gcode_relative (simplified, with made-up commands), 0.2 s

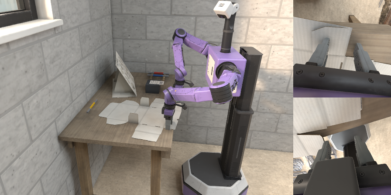R 324 -37 41, 0 -1 -100, -22 -98 1, 54. L 399 294 21, 0 -1 -100, 22 97 -1, 55. Base. Camera 451 1560 801, 6 -90 -43, -100 -7 0

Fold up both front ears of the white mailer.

T1 G91 G1 X4.1 Y19.3 Z17.8 A0.0 B0.0 C0.0 S55.0
T2 G91 G1 X0.0 Y0.0 Z0.0 A0.0 B0.0 C0.0 S55.0
